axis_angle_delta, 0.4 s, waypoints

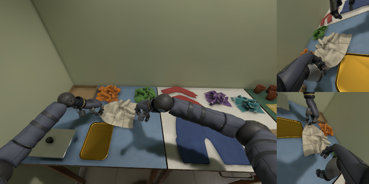R 500 -19 102, 0 0 -100, 77 64 0, 44, tips 15 17 124, 24 77 125, 6 77 125, -10 40 66, -21 39 59. L 550 252 52, 0 0 -100, -71 71 0, 0, tips 16 -44 122, 23 -57 125, 5 -54 124, -10 -43 55, -22 -42 51. Base. Head 0 43. Camera 133 1 634, 73 1 -68, 1 -100 0

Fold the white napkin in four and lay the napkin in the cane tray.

right position: 0.1 1.8 -1.5; gripper: 3.9; thumb: 0.0 0.2 0.0; index: -0.1 -0.3 0.0; middle: 0.0 -0.2 0.0; ring: 0.0 0.0 0.0; little: 0.0 0.0 0.0
left position: 0.0 0.0 0.0; thumb: 0.1 -1.4 -0.6; index: -0.2 0.8 -0.2; middle: 0.0 0.6 -0.3; ring: 0.0 0.0 0.0; little: 0.0 0.0 0.0
base: 0.0 0.0 0.0
